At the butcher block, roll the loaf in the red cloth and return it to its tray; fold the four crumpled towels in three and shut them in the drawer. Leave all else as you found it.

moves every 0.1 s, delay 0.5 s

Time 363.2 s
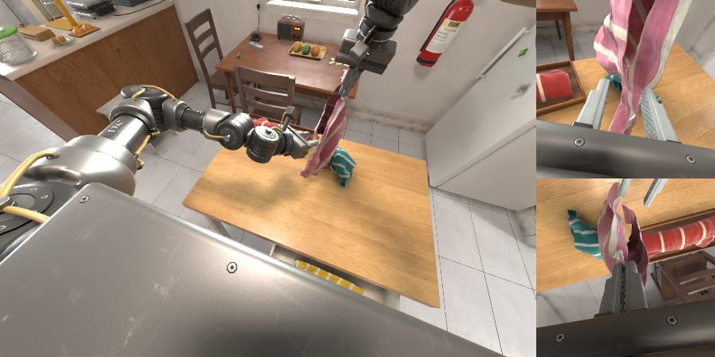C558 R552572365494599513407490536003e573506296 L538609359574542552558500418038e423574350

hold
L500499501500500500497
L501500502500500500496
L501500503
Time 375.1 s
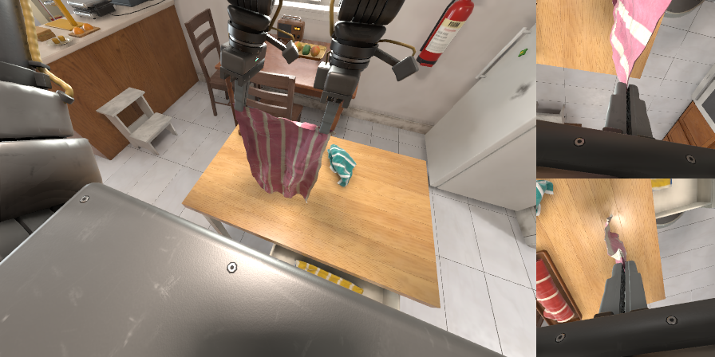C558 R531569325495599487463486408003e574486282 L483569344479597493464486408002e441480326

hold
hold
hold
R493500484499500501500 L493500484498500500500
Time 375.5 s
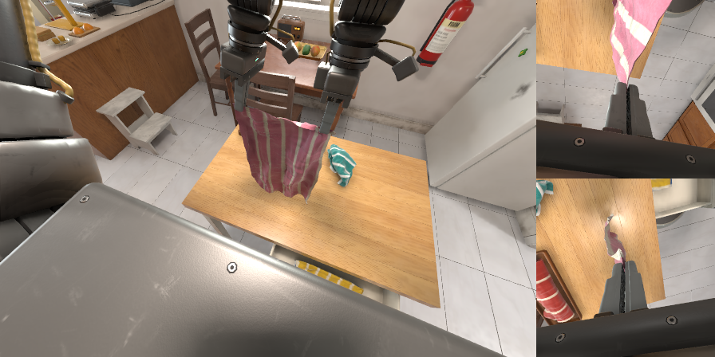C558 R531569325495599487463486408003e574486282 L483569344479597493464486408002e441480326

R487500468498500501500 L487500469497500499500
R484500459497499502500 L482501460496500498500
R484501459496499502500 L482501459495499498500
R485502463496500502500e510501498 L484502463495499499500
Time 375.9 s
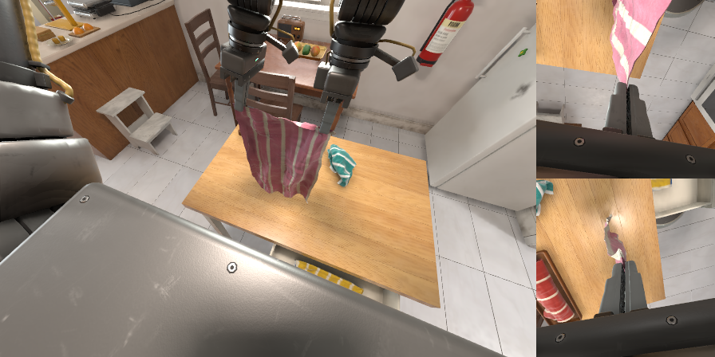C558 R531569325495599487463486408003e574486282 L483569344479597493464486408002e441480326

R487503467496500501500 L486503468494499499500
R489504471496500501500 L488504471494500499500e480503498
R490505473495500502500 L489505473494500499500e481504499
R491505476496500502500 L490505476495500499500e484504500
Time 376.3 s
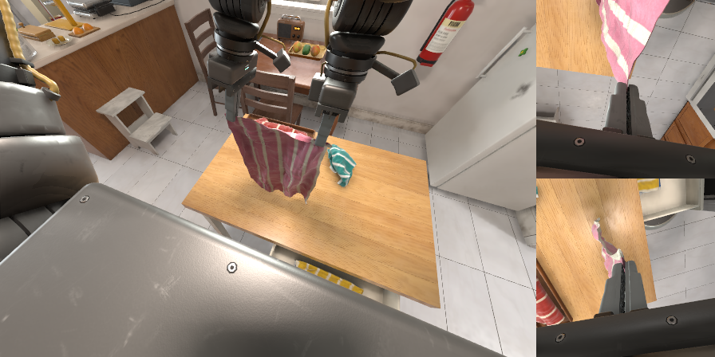C558 R527569314493599485464483408003e578485281 L478569334480598490464484408002e434480326

R492505478496500502500 L492506478495499499500
R494506483496500502500 L494506483495499498500
R495507487496500501500 L495507486495499498500
R497508491496500501500 L496508491495499499500
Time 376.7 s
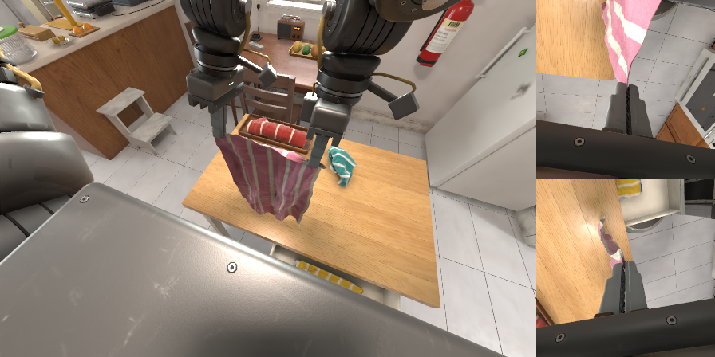C558 R522570301492598480464478409003e581486280 L473570321482597484465478409002e425481325

R497509493496499501500 L498509494495500499500
R499513496497499502500 L499512497496500500500
R500517499497500503500 L500516499497500500500
R501521501 L501521500497500501500
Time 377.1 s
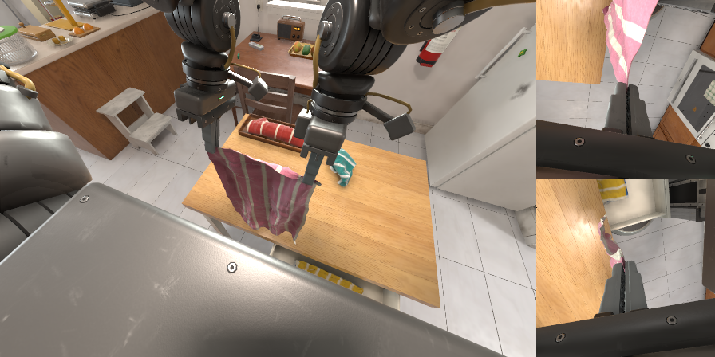C558 R519573294490596475464473411003e584489283 L470573314484596478465473410002e420483326

R501523503498500502500 L502523502
R502523505499500502500 L502523505499500501500e512511513
R503522508501500502500 L503522508e512510511
R505521512502501501500 L505521512501500500500
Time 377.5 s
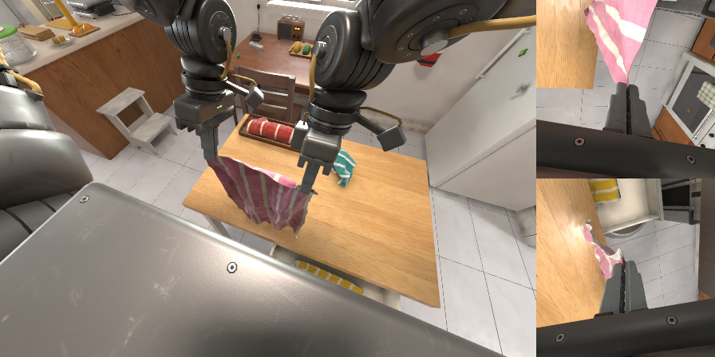C558 R518577291488595471465468412003e585492285 L469577311485595472465468412002e417487329

R507520516502501501500 L507520516502500500500
R509520521e501509505 L508520521502500501500
R510520523502500501500 L509520524
R510521526502500501500 L510521526502501501500
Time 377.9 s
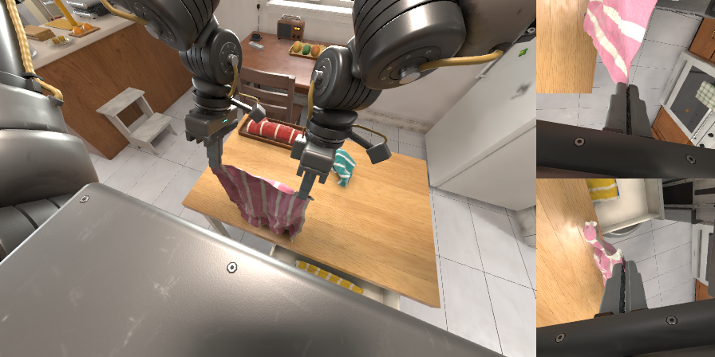C558 R518585292485594469466465413003e586499289 L469585312484594470466466412002e421492334

R510521526502500501500 L511521527
R511522526502500501500 L511522526
R511523526502500501500 L511523526502500500500
R511525527503500501500 L510524526503500500500e513524513
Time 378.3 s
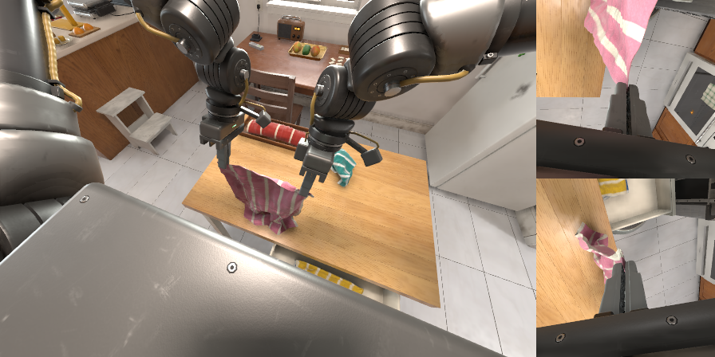C558 R521593299484594471465467412003e587504292 L472593319483594471466467412002e426497339

R510527527504500500500 L510526527504500499500
R511528527505501500500 L511528527505500499500
R511529528506501500500 L511530528505500499500
R512530529506501500500 L512531529505501498500e512528511
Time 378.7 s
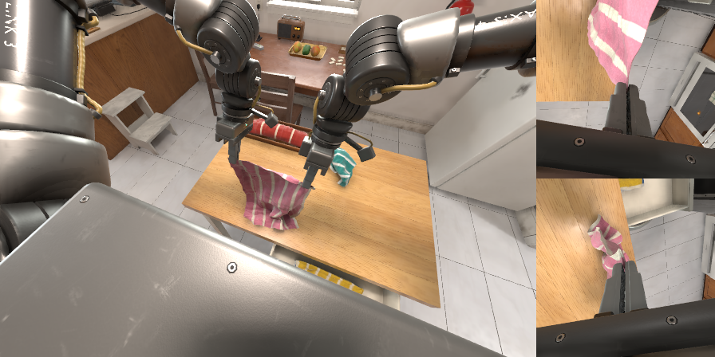C558 R525602309482595473466468412003e587509295 L476602329482595473465468412002e433502343

R513532529506500500500 L513532530505501498500e510533512
R512533530505500500500 L512532530505500498500e511531510
R511533531505500500500 L511533531505500499500e516524507
R511532530506501500500 L511532530505500499500e517523505
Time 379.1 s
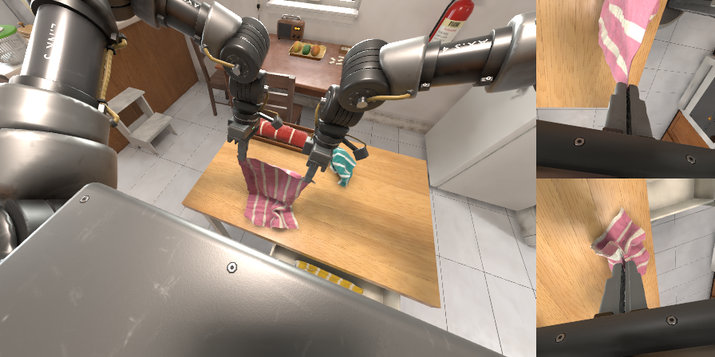C558 R529612319482596478465472410003e587516297 L480612339483596478466473410002e438511348

R512530529506501500500 L512530529506501499500e512530506
R512530528507501500500 L512529528507501498500e510530505
R512529529508500499500 L512529529507501497500
R511530529509501499500 L512530530508500497500
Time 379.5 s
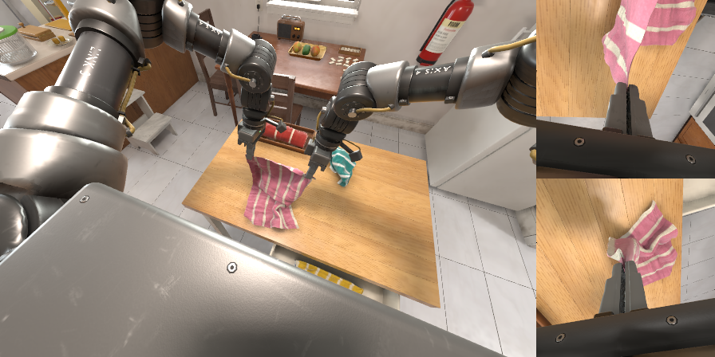C558 R534624331481597484465478409003e586524301 L485624351485597483465479409002e443522352

R512529530509501499500e500530503 L512530530508500497500
R512529529509501499500e501534502 L512529529508500498500
R512528528508501499500e497532501 L512527528508501498500
R511525526508501499500e496527501 L511524526509501498500e507526500
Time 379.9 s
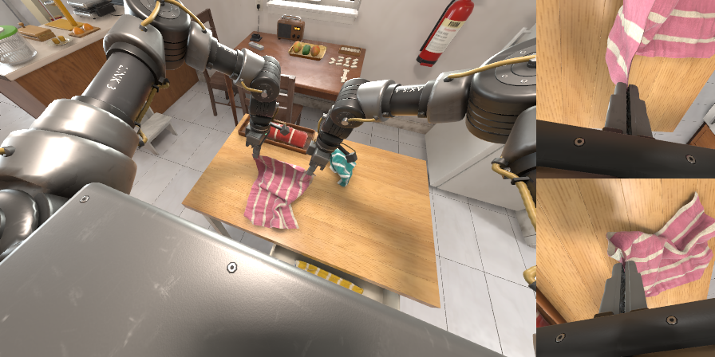C558 R539638344481598493464487408003e583536304 L490637364487599492463487408002e450535354

R509522525509500498500e496525500 L509522525509501497500
R508520522508500498500e496525500 L507520522507500497500
R507517520507501498500e495522499 L508517521506500497500
R509515519506501499500 L509516519506500498500
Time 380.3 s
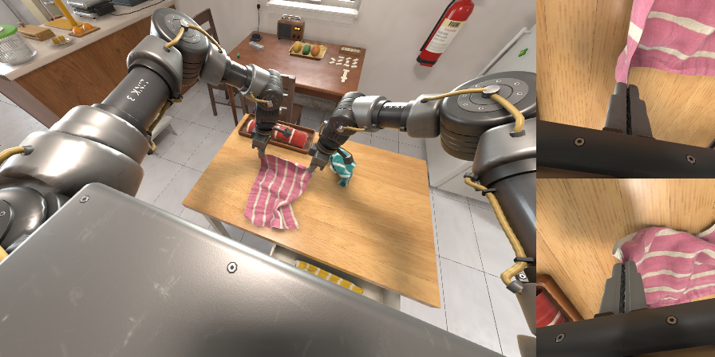C558 R543647354482598503463496407003e583545304 L494647374489599500463496407002e454541354

R508515518506501499500 L508515518506501498500
R507514518506501498500e493519498 L508514517506501498500
R506512517507501498500e495518499 L506512517506501497500
R506510515506500498500 L505510515506500497500
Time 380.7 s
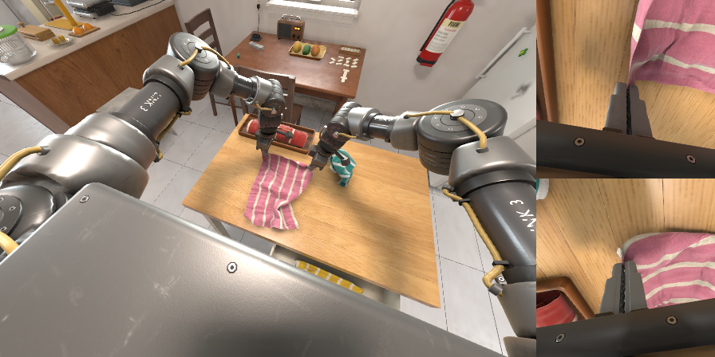C558 R547656363484598513463506407003e581555305 L497656383493599510463506407002e458551354

R506508513506500498500 L505507514506500497500
R503505508 L503505507504500499500
R501502503
R500500500501500500500
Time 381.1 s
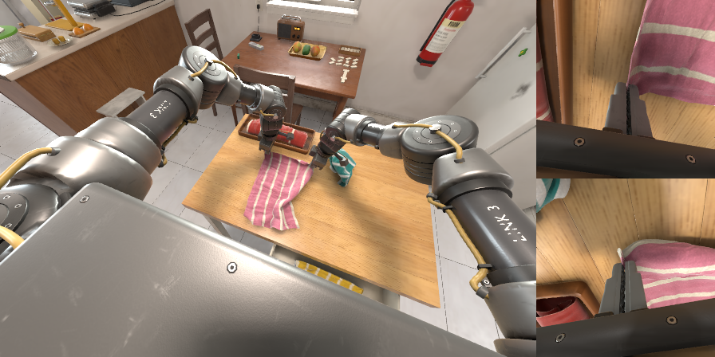C558 R549662370486597520462514409003e578562304 L500662390495598517462514408002e461556353

L500499500
hold
hold
hold
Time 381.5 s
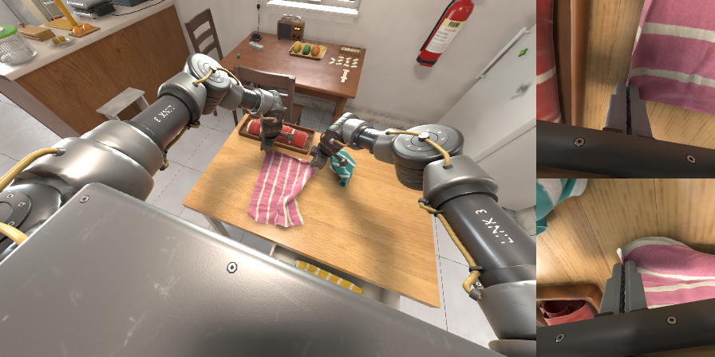C558 R551665374488596526462520410002e576567304 L502665394498597523463521410002e462559353

R500491501 L500492500e493500501
R501482501499500499500 L500483501499500500500e490497502
R501475502 L500476502e491492503
R501475501498500499500 L500474502e493484502
R501474501498501499500 L500473501499500500500
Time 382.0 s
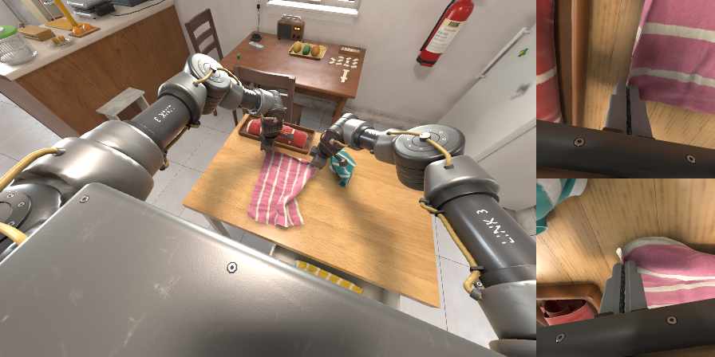C558 R551665374488596527462521410002e577567304 L502665394498597523463521410002e462559353

R501473501498501499500 L500473501
R501472500498500498500 L500472501499500500500
R501471500 L500471501499500500500
R500470500499500499500 L500471500
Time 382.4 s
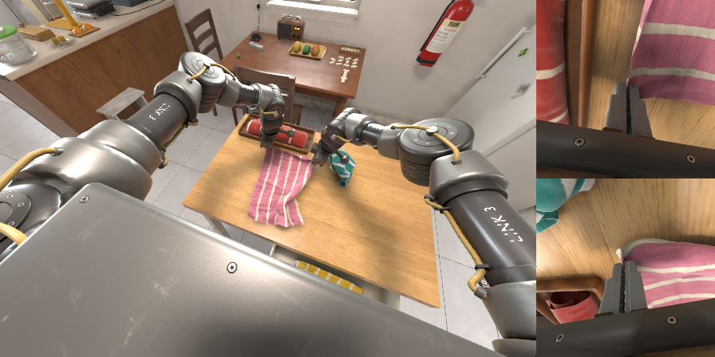C558 R551659375489596526462520410002e578563304 L502659395498598522463520409002e459558353

R500469500498500499500 L500470500499500500500
R501469500498500499500 L500468500498500500500
R500467500498500499500 L499467500
R500466499498500499500 L499465500498500501500
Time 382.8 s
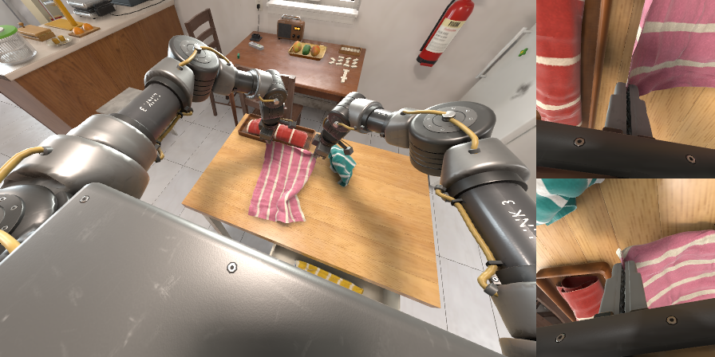C558 R552649375490597523462518409002e578556305 L502649395498598521463519409002e457551354

R500464499497500499500e495472499 L500464499498500501500
R500463499497500499500 L500463499498500501500e503473496
R500461499497500499500 L500462499498500501500
R500461499 L499461500498500501500
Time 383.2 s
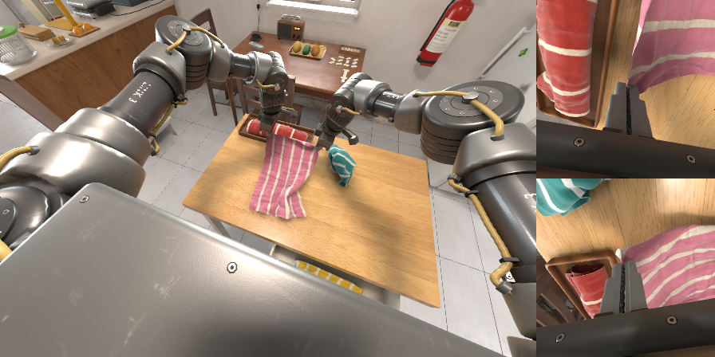C558 R552637375492597521462517409002e578547306 L502637395498598519463517409002e456543354

R500462500498500499500 L499462499498500501500
R500463500497500499500 L500463499498499501500
R500464499 L500464499498499501500
R500464499497500499500 L500464500498500501500e507473490
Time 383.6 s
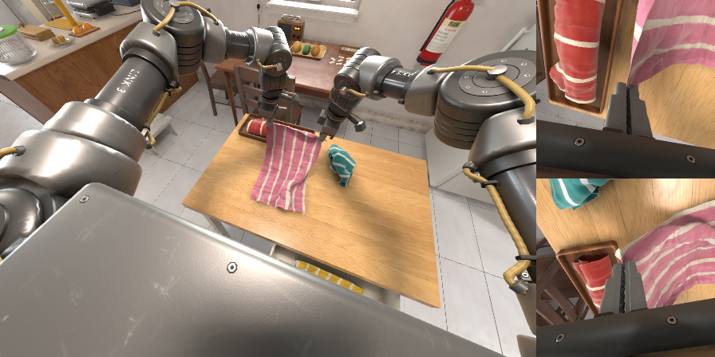C558 R552624375493598518462514409002e576538305 L502624395497599517462514408002e455534353

R500463499 L500463499498500501500e509469488
R499461499497500500500 L500460499e510469487
R500459498498500500500 L500460499498500501500e510474487
R499460499498499500500 L499460499498500501500e511475486
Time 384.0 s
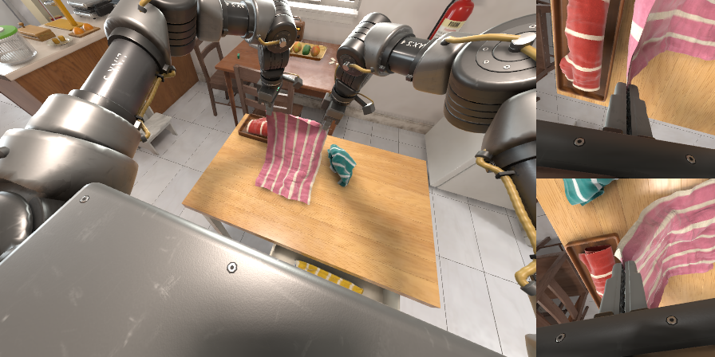C558 R552608375494599514462511408002e571527304 L502608395496599514463511408002e457523351

R500462499498500500500e479484494 L499463499498500501500e513476485
R500467499497500500500e479488495 L499466498498500501500
R500471498 L500471498498500501500
R500479499498500499500e492489495 L500478499498500501500e513487489
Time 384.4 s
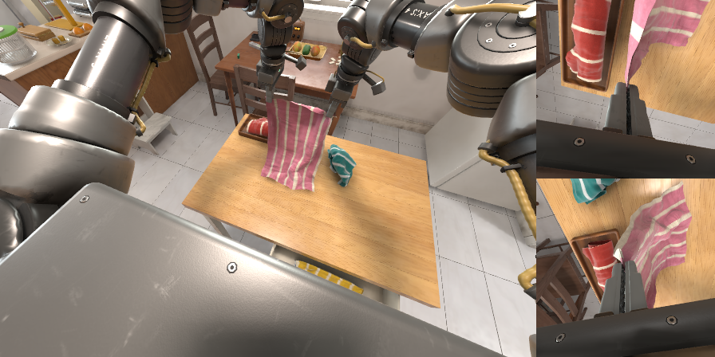C558 R552596374494599512462509408002e566522303 L502595395495599511463509408002e459514347

R500486499498500499500e499487495 L500486500
R500493499e501490496 L500492500499500501500
R500497499
hold
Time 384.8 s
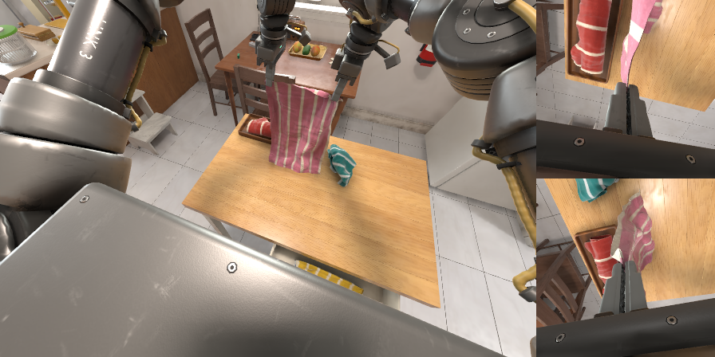C558 R552579374494599508463505407002e556515301 L502579394494599508463506407002e465503341

hold
hold
hold
hold
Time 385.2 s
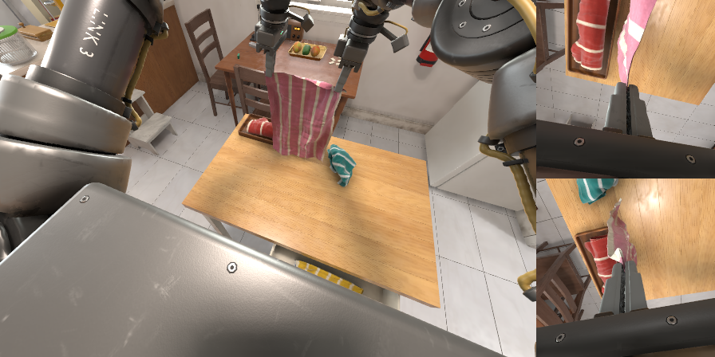C558 R551574374495600506463504407002e556512299 L502574394493600507463504407002e468501339

hold
hold
hold
hold
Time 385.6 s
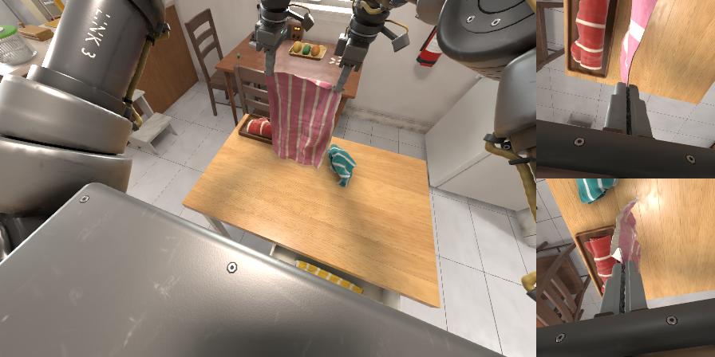C558 R551574374495600506463504407002e556511299 L502574394493600507463503407002e468501338

hold
hold
hold
hold
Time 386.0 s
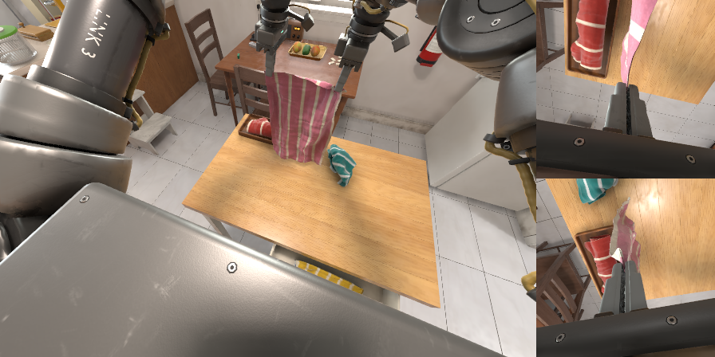C558 R551574374495600506463504407002e556511299 L502574394493600507463503407002e468501339

hold
hold
hold
hold
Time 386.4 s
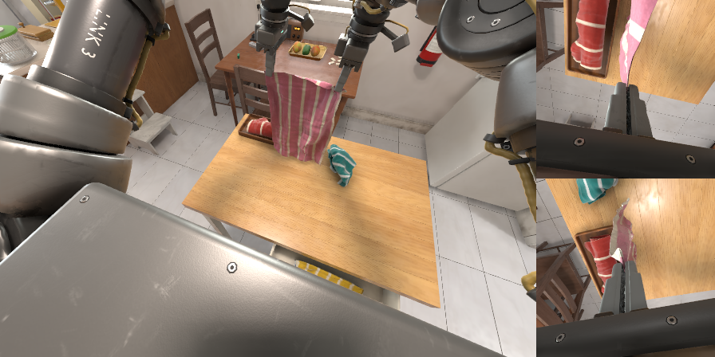C558 R551574374495600506463504407002e556511299 L502574394493600507463503407002e468501339

hold
hold
hold
hold
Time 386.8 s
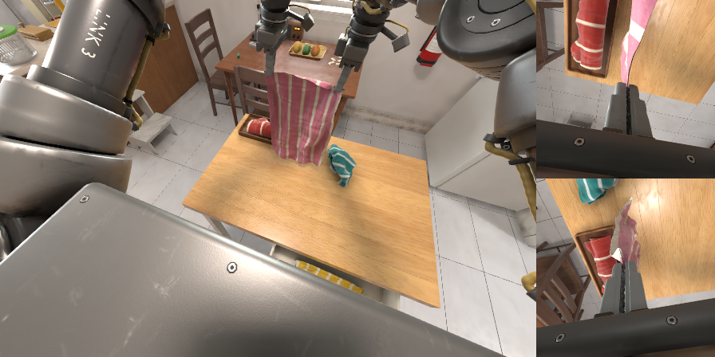C558 R551574374495600506463504407002e556511299 L502574394493600507463503407002e468501339

hold
hold
hold
hold
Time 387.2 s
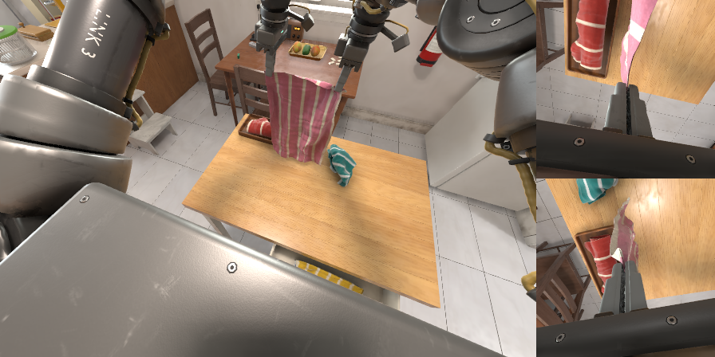C558 R551574374495600506463504407002e556511299 L502574394493600507463503407002e468501339

hold
hold
hold
hold
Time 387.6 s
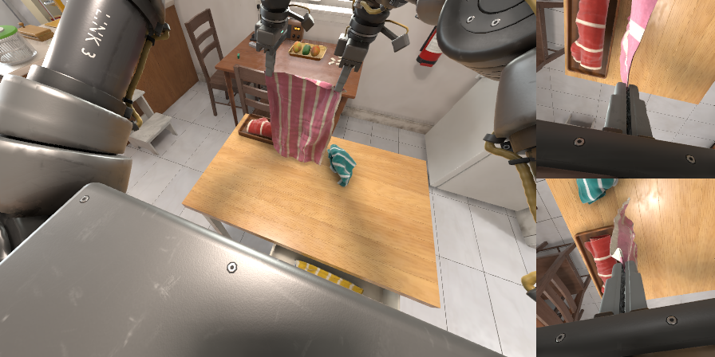C558 R551574374495600506463504407002e556511299 L502574394493600507463503407002e468501339

hold
hold
hold
hold
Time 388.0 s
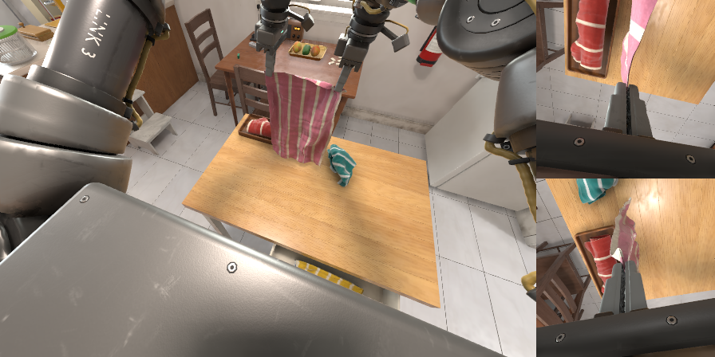C558 R551574374495600506463504407002e556511299 L502574394493600507463503407002e468501339

hold
hold
R500509499 L499509499501500499500
R500518498501500500500 L499518497
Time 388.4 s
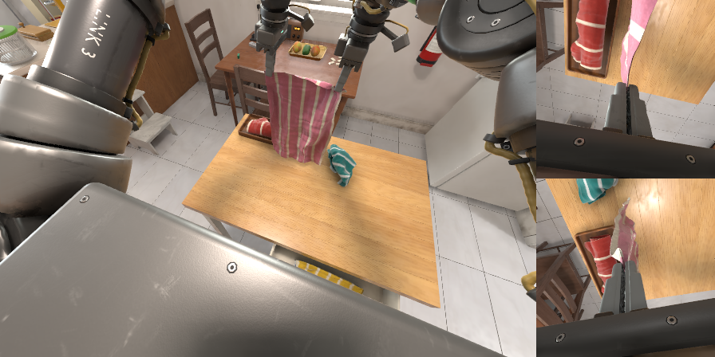C558 R551574374495600506463504407002e556511299 L502574394493600507463503407002e468501339

R499524496502500499500 L498524495502500498500
R498523494502500499500 L497523494502500498500
R496521490502500499500 L496521490502500498500
R494519486502500499500 L495519486502500498500
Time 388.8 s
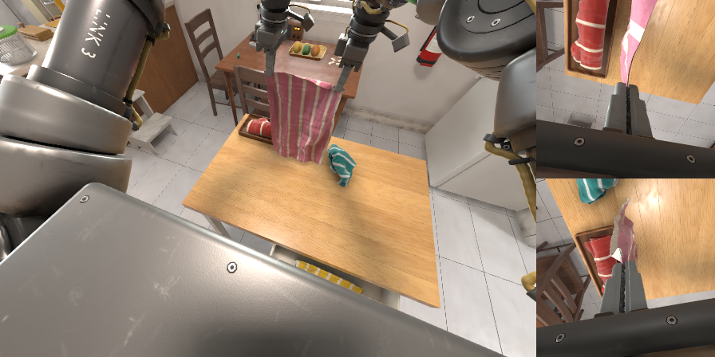C558 R551575374495600506463504407002e556511299 L502575394493600507463504407002e467501339

R493517481502500498500 L493517482
R492517477 L491517478501500499500
R491517476501500498500 L491517476501500499500
R491517475 L491518475502500499500
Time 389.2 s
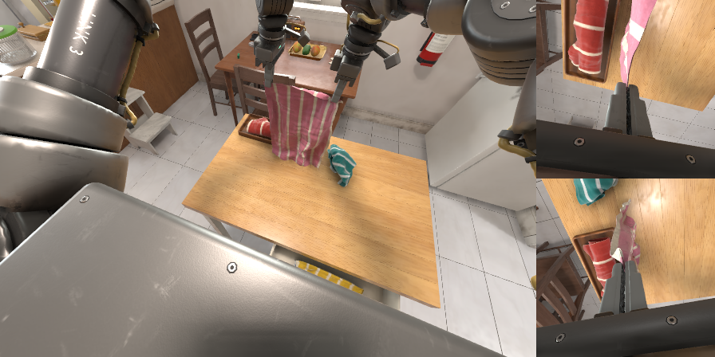C558 R551584371496600509463506407002e563511299 L501584391495599509463507407002e459504342

R490517476501500499500 L490518476
R490518476 L490519476
R491520476 L490520476
R491521475499500499500 L491520476
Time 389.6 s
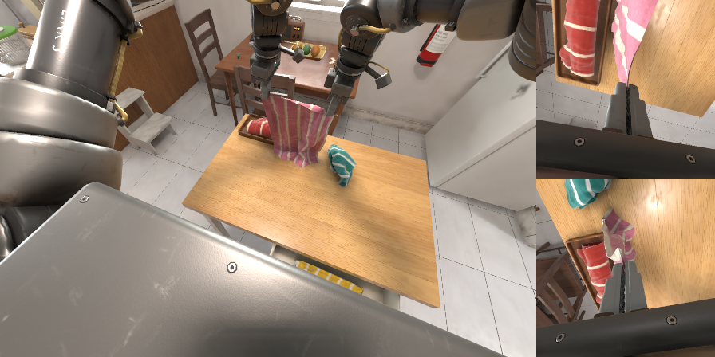C558 R548590365498599511463509408002e570510298 L498590385497599511463509408002e451505344

R490521475e507504500 L491520475
R490521474 L490521474
R490521474 L489522474
R490522474 L489522474e493508503
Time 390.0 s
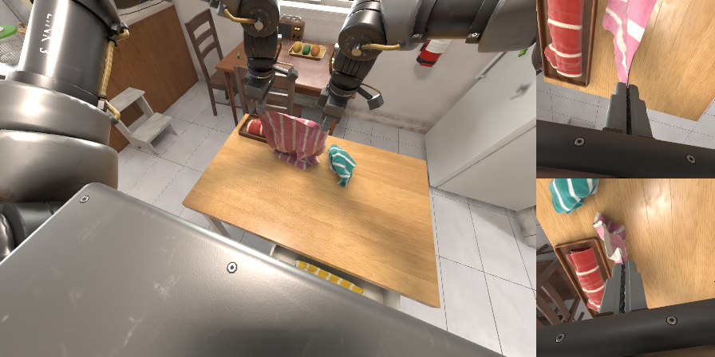C558 R544597356499599512463511408002e578510297 L494597376497599513463511408002e443507346

R490523474499500499500 L490523474499500500500
R490525473 L490525473
R489526473498500499500 L489526473499500501500
R489527473 L488527473499500501500
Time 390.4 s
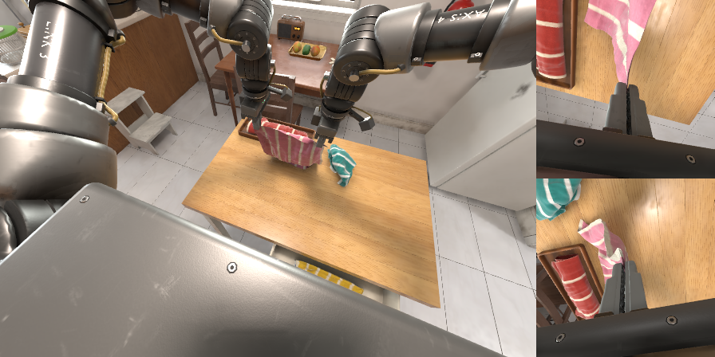C558 R540606345500599511463511408002e581513298 L490606365498599513463511408002e437511348

R489528472498500500500e494515506 L489528472
R489528471 L489528471499500500500
R489528471498500499500 L489528471499500500500
R489528472 L489528472498500500500
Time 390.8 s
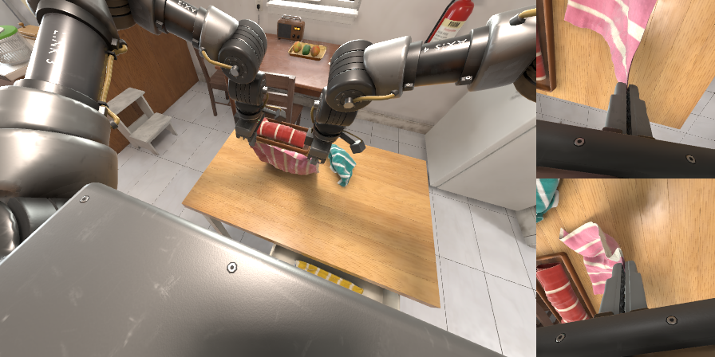C558 R536614336501599511463510408002e582516299 L487614356497599512463510408002e436514349

R489528473498500499500 L489528473
R489527474 L490527474499500501500
R490526474498500500500 L490526475499500501500e504531506
R491526474498500501500 L490526475498500501500
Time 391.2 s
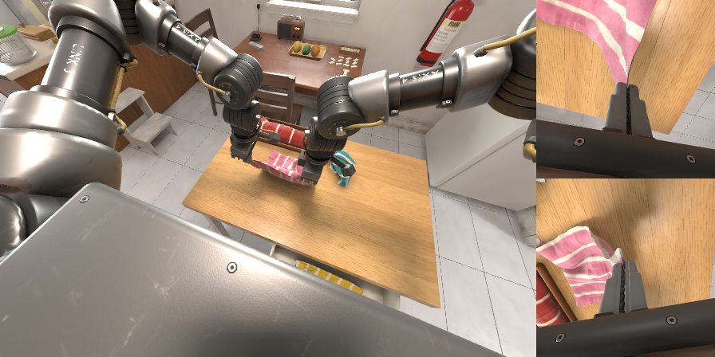C558 R531626324501600508463508408002e579524302 L482626344497599511463509408002e436523352

R490526475498500501500 L490526474497500501500
R490526475497500501500 L490526475
R490525475e493532503 L491525475497500501500
R491524477497500501500e498533503 L491524477
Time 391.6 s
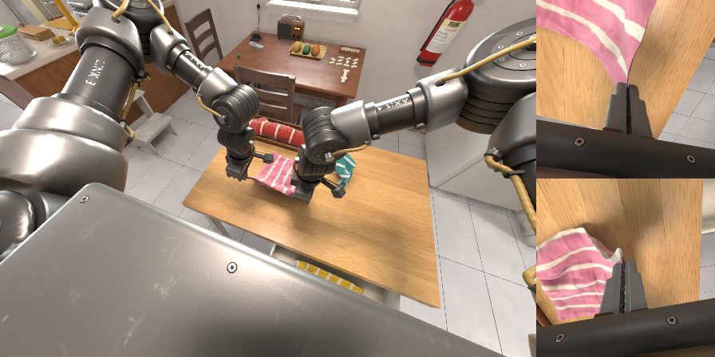C558 R528636315502600507463507408002e576530304 L478636335496599509463507407002e438530354

R491522478e496532501 L492522478497500501500
R493520480498500501500e499529500 L492520480498500501500
R493520481498500501500e501531499 L493520481498500501500
R493518483498500501500e500528498 L493518483498500501500e500528498
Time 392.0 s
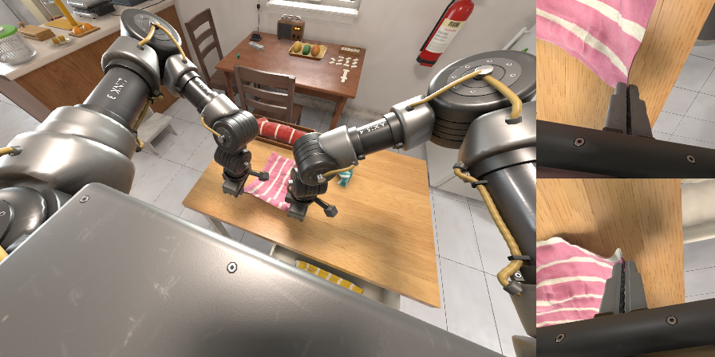C558 R524647305501600503463503407002e573542306 L474647325495600506463504407002e441544355

R494516485498500501500 L494516485498500501500e494528498
R494517484498500501500 L493517484498499501500e493529497
R494515485498500501500 L494515486498500500500e496521497
R495513487 L495513488498500500500
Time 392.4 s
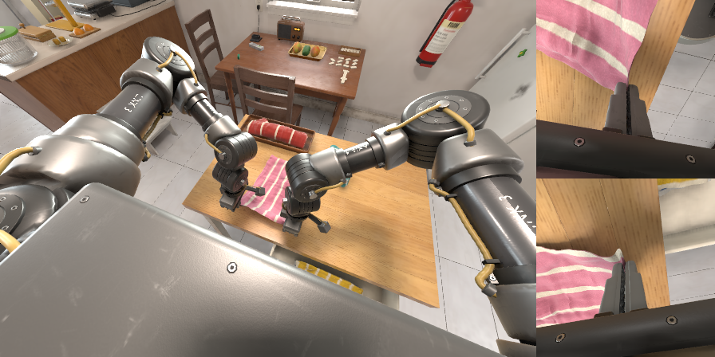C558 R521655297500600500462500407002e572552306 L471655318493600503463501407002e442552356

R497510491498500501500 L497510490498500501500
R498507494e502514497 L498506493498500501500
R499503497498500500500 L499503496
hold
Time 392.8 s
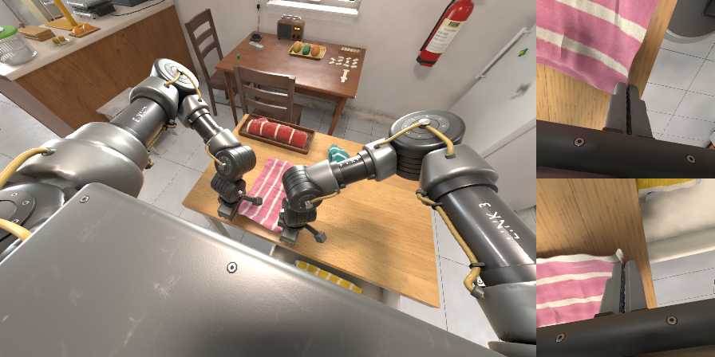C558 R518662291498600497462497407002e571563305 L468662311492600500463497407002e442564354

hold
hold
hold
hold
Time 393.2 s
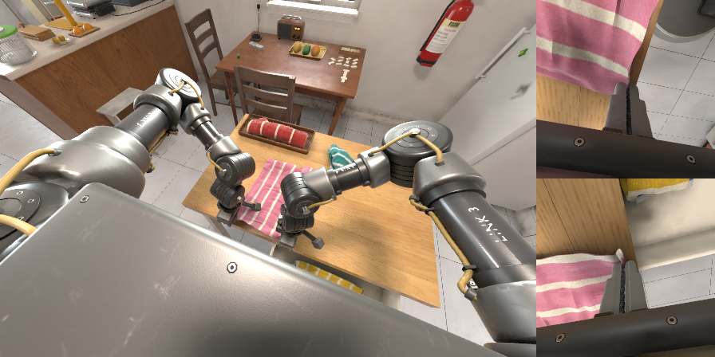C558 R517665288498600496462495407002e570566305 L467665308492600498463495407002e442567354

R501493501 L501492502499500501500
R502487503499500501500 L502485504
R503482506498500501500 L504481506498500501500
R504483508 L505482508
R505484511498500501500 L506483511498500501500
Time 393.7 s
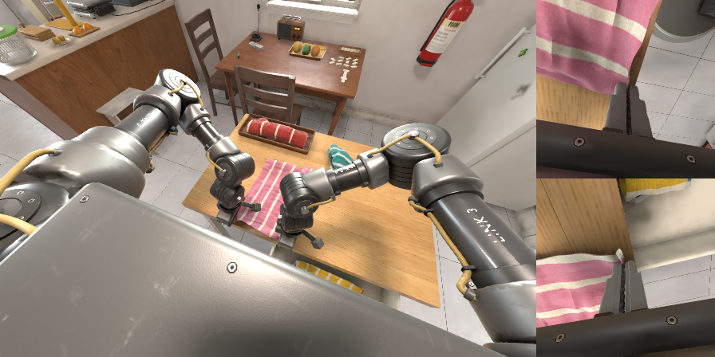C558 R517665288498600495462495407002e570567305 L467665308492600498463495407002e441568354

R506485512498500501500 L506484513498500501500
R507485515497500501500 L507485516497500501500
R509486518497500502500 L509485519496500501500
R510486522496501502500 L511486523496501501500
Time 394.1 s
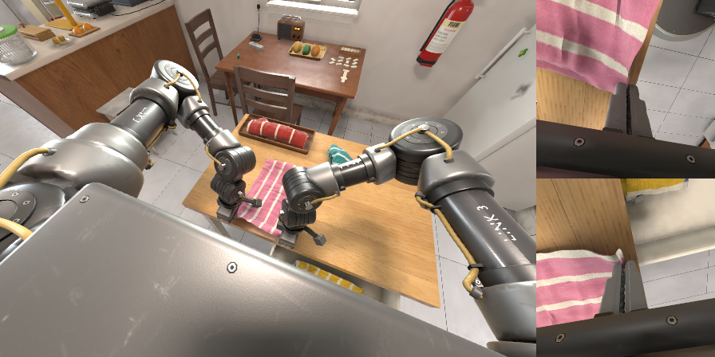C558 R518660290497600494462493408002e572564305 L468660310491600496463493407002e441563355

R512487525496501502500 L512487525496501502500
R513489526496501502500 L513490527496500502500
R513492527496501503500 L513492528496500501500
R513497526496501503500 L513497527496501501500e504491501
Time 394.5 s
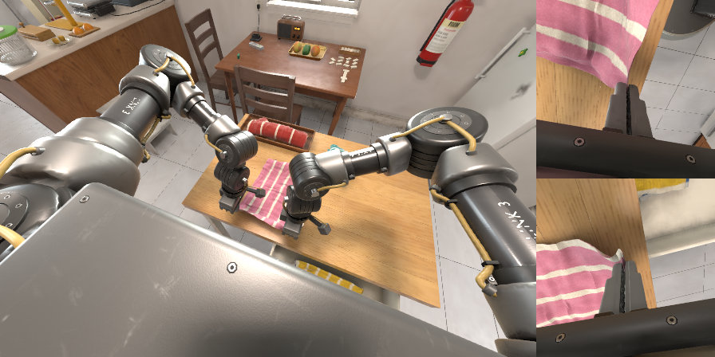C558 R520654295496599491463490408002e576559305 L471654315490599493463490408002e440556355

R513502526496502502500 L512501526496502501500
R512505525497502502500 L512505525495502501500
R511507524497502502500e499501501 L512507525495501500500
R510508522497501502500 L511509523496501500500
